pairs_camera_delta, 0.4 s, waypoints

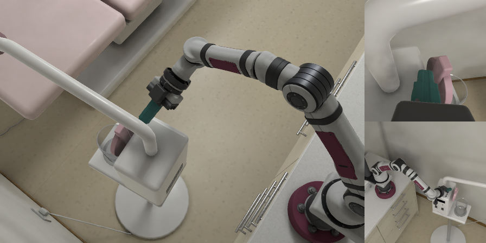R -114 15 861, -61 72 34, -67 -69 27, 0. Camera 1849, 2 -38 -92

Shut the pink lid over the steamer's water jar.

position x=-19 y=+14 z=+9 rotation rx=+0.1 ry=-0.3 rz=+0.8
